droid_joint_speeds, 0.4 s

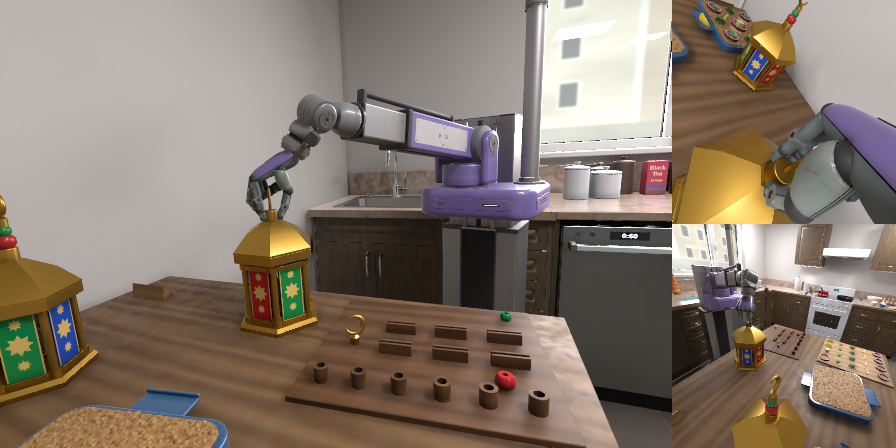R joints 10 97 127 -23 -68 40, 733 -172 1089, 0 -1 -100, 69 -73 0, 20, tips 15 29 122, 24 63 123, 6 65 123, -8 28 65, -17 31 56. Torso joints 711. Base. Camera 1231 412 1200, -76 -62 -19, -62 78 -6

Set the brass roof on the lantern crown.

[0.00, -0.04, -0.003, -0.01, 0.04, 0.02, 0.94, 0.000, 0.000, 0.000, 0.000, 0.000, 0.000, 0.000, 0.000, 0.000, 0.000, 0.000, 0.000, 0.000, 0.000, 0.000, 0.000, 0.000, 0.000, 0.000]
